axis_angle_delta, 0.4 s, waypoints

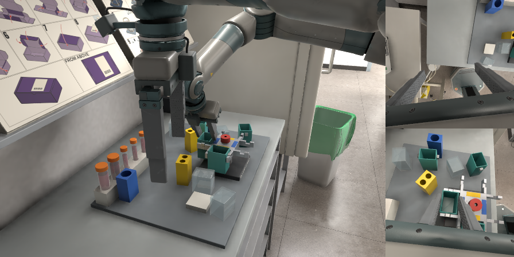R 630 -255 1018, -13 -52 -84, -97 25 0, 43. L 635 205 1231, 0 0 -100, 0 -100 0, 128. Base. Camera 523 620 1484, 15 -88 -45, -99 -16 -2

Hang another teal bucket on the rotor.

right position: 0.0 -0.1 1.0; gripper: 5.7
left position: 0.0 0.0 0.0
base: 0.0 0.0 0.0
